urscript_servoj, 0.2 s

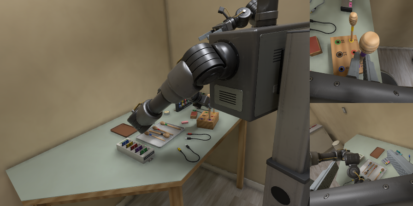R joints 90 36 -33 144 -71 -1 -41, 394 -46 505, 33 88 -35, 93 -36 -4, 110. L joints 45 23 -59 129 -68 -31 -97, 371 -41 137, 11 -76 -64, -99 -15 0, 10. Torso joints 759. Base. Camera -371 644 543, 85 -40 -34, -46 -88 -11
servoj([1.5722, 0.6224, -0.5791, 2.5092, -1.2465, -0.0184, -0.7084]) # right
rq_move(0) # right
servoj([0.7925, 0.3936, -1.0218, 2.2437, -1.1836, -0.5410, -1.6990]) # left
rq_move(233) # left
set_torso([0.759])
set_base([0.000, 0.000, 0.0000])

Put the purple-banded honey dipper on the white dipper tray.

servoj([0.8365, 0.3866, -1.0233, 2.2709, -1.2139, -0.5277, -1.6259]) # left
rq_move(255) # left
set_base([0.000, 0.000, 0.0002])
